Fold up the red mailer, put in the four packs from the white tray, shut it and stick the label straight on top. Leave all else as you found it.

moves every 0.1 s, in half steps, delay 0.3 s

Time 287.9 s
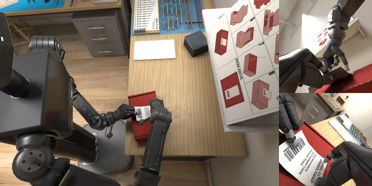C564 R496707325499600499486500599024t512514605i513564605m506536563r492534555l482533550e479653232 L476706321587547514459586470000t513466604i515458605m506462553r491464547l482465542e376700363

R499516499
Rt500501500
hold
Rt500502500
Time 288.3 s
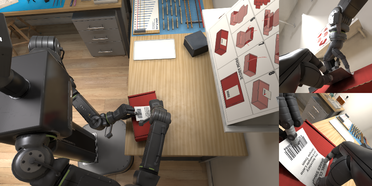C564 R496709325500600500486500599024t512514605i513564605m506536563r492534555l482533550e478655233 L475706321587547515459586470000t514466604i515458605m506462553r491464547l482465542e376700363

Lt502493497i500504498
Lt501497499i500501499
Lt500501500i500499500
Lt500501500i500498501
Rt500503500 Lt500501500i500497501
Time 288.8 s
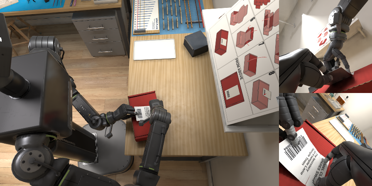C564 R496709325500600500486500599024t513514605i513564605m506536563r492534555l482533550e478655233 L475706321587547515459586470000t513466604i515458605m506462553r491464547l482465542e376700363

Lt501501500i500496501
Lt500505500i499492501m500500501r500501501l500500501
Lt500511500i498489500m500501505l501502502
Lt500511499i498488500r500500504l500501503
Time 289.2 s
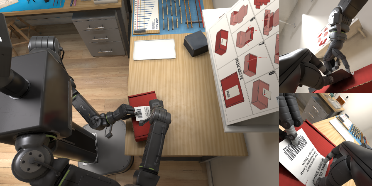C564 R496709325500600500486500599024t513514604i513564605m506536563r492534555l482533550e478655233 L475706321587547515459586470000t513469605i515457605m506462553r491464547l482465542e376700363

Lt501509499i499493499m500500505r500501503l501502504
Rt500504500 Lt501506499i499497499m500500502r500501506l500501505
Lm500500502
Ri499501501 Lt502502500m500500502r500500504
